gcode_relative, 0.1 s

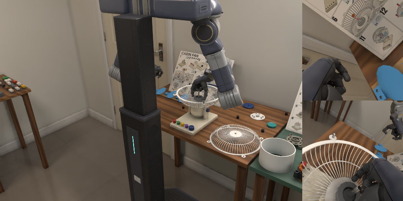R 304 -26 151, -16 0 -99, 0 100 0, 40, tips 15 9 125, 15 84 125, 6 44 71, -10 40 61, -22 40 55. L 443 442 96, 1 29 -96, -100 3 0, 27, tips 16 -18 106, 16 -76 107, 7 -44 74, -10 -40 66, -22 -39 59. Base. Camera -843 -822 811, 63 64 -44, 69 -72 -6

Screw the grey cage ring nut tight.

T1 G91 G1 X0.1 Y1.6 Z0.2 A0.6 B-1.6 C0.0 S40.6
T1 M100 (ring) 0.0 -0.1 1.5
